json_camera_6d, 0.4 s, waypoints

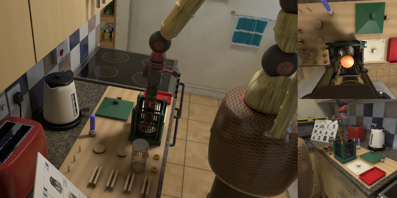R 8 21 1188, -12 83 54, 16 -52 84, 43. Camera 1738, 11 -84 -54
{"arm": {"position": [0.008, 0.021, 1.188], "rotation": [-0.980, -0.188, 0.073, 0.162, -0.521, 0.838], "gripper": 0.043}}

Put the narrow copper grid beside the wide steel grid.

{"arm": {"position": [0.018, -0.063, 1.126], "rotation": [-0.980, -0.186, 0.074, 0.162, -0.521, 0.838], "gripper": 0.033}}
